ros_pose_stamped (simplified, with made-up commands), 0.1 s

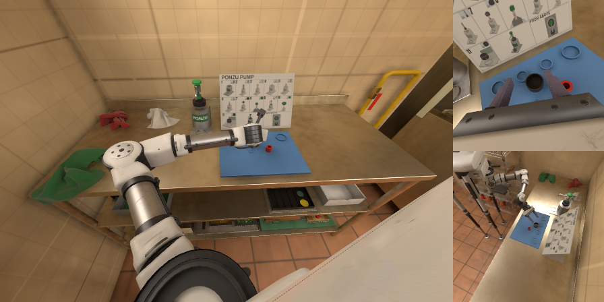R 712 -384 984, 64 -51 -58, -62 -78 1, 64. Base. Head -24 44. Camera 245 -34 1420, 65 -29 -70, -41 -91 0
pose: {position: {x: 0.7117, y: -0.3840, z: 0.9843}, orientation: {x: 0.839, y: -0.290, z: 0.434, w: 0.154}}
gripper: {position: 0.0645}
base: {forward: 0.0000, left: 0.0000, turn_left: 0.000}
head: {pan: -0.421, tilt: 0.771}

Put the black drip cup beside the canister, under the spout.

pose: {position: {x: 0.7112, y: -0.3955, z: 0.9517}, orientation: {x: 0.835, y: -0.301, z: 0.432, w: 0.159}}
base: {forward: 0.0001, left: 0.0000, turn_left: 0.000}
head: {pan: -0.423, tilt: 0.771}
